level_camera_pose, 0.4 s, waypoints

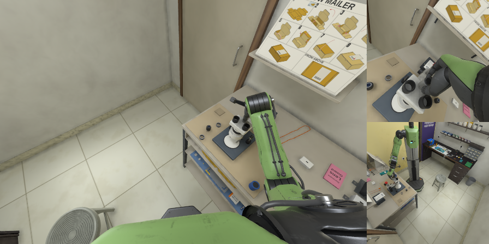R 304 563 427, 1 100 1, 62 -1 79, 13, tips 15 28 125, 15 69 126, 6 43 74, -10 40 66. Base. Camera 822, 0 82 58, 100 0 0
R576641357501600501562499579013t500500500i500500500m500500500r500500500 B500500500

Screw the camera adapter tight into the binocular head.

R576641357501600501562499579000t500505499i500494499m500500499
